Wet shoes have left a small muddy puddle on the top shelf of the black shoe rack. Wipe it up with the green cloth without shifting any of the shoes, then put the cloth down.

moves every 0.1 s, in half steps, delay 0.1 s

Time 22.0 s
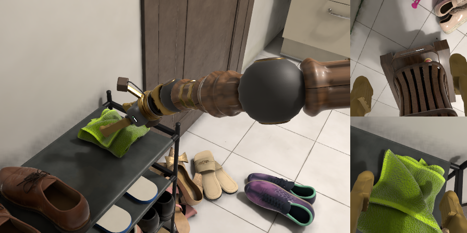C540 R469651420432564534545500589095e538571348 L529640272501600500480500598100e568529235

R598426451500500500506e498436419
R596434454
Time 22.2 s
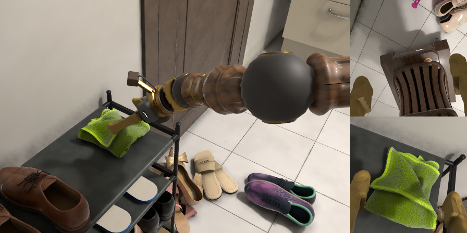C540 R476645416431564535545500589100e538565340 L529640272501600500480500598100e568529235

R583444461
R556464474
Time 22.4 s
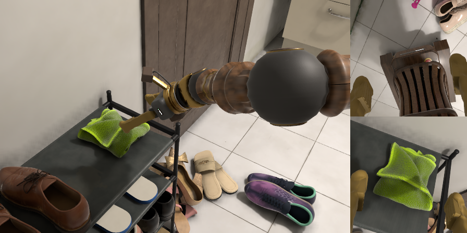C540 R483640413431564535545500589100e539560335 L529640272501600500480500598100e568529235

R531482486
hold
